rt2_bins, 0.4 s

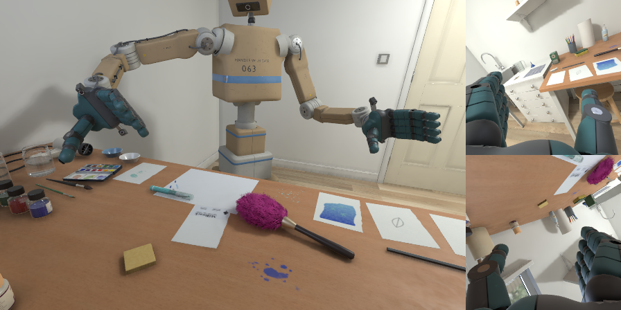R 548 -673 179, 95 4 -32, 12 87 47, 149, tips 0 -89 181, 43 86 183, 14 86 183, -14 86 183, -43 86 183. L 718 221 131, 91 -41 -7, -40 -82 -41, 156, tips 0 97 180, 43 -93 183, 14 -93 183, -14 -93 183, -43 -93 183. Camera 1158 -595 332, -86 38 -35, 40 92 2

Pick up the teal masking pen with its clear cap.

0 130 157 124 119 129 106 11 128 128 128 128 128 128 128 128 128 128 128 128 128 128 128 128 128 128 128 128 128 0 128 128 128 128 128 128 128 128 128 128 128 128 128 128 128
